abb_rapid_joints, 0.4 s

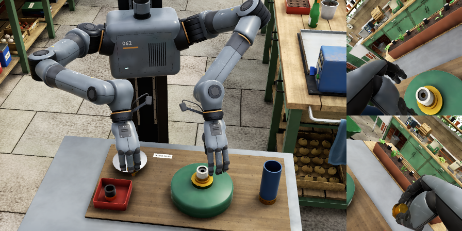R joints 87 51 -67 74 -108 69 -141, 689 -81 221, 1 0 -100, 100 8 1, 17, tips 16 28 123, 25 62 125, 6 62 125, -13 55 121. L joints 117 64 -123 108 73 -44 79, 655 165 169, -1 1 -100, -100 -4 1, 77, tips 16 1 124, 28 -93 125, 6 -93 125, -16 -89 122. Torso joints 599. Base. Camera 1660 -72 1143, -79 9 -61, 12 99 -1
T_ROB_R: MoveAbsJ [87.3,51.1,-66.9,73.6,-107.7,69.0,-141.2], vmax, fine, tool0;
T_ROB_R: g_MoveTo 17.4;
T_ROB_R: Set_thumb [15.8,28.1,123.5];
T_ROB_R: Set_index [24.8,61.9,125.5];
T_ROB_R: Set_middle [5.6,62.2,124.7];
T_ROB_R: Set_ring [-13.3,55.5,121.3];
T_ROB_L: MoveAbsJ [117.4,63.9,-122.8,108.3,73.4,-44.2,79.0], vmax, fine, tool0;
T_ROB_L: g_MoveTo 77.2;
T_ROB_L: Set_thumb [16.3,0.8,124.0];
T_ROB_L: Set_index [27.8,-93.1,125.2];
T_ROB_L: Set_middle [5.6,-92.7,125.2];
T_ROB_L: Set_ring [-16.3,-88.8,122.1];
Set_torso [599.1];
Set_base [0.0,0.0,0.0];

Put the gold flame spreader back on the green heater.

T_ROB_R: MoveAbsJ [91.0,39.5,-68.4,70.3,-110.3,70.2,-136.0], vmax, fine, tool0;
T_ROB_R: g_MoveTo 2.6;
T_ROB_R: Set_thumb [18.5,46.0,118.5];
T_ROB_R: Set_index [23.8,49.3,121.3];
T_ROB_R: Set_middle [5.6,57.7,123.0];
T_ROB_R: Set_ring [-12.9,55.4,121.3];
T_ROB_L: MoveAbsJ [119.4,66.9,-124.6,102.0,78.6,-54.4,85.8], vmax, fine, tool0;
T_ROB_L: g_MoveTo 88.3;
T_ROB_L: Set_thumb [16.4,6.1,123.8];
T_ROB_L: Set_index [28.7,-97.8,125.1];
T_ROB_L: Set_middle [5.6,-99.0,124.2];
T_ROB_L: Set_ring [-16.9,-99.0,120.6];
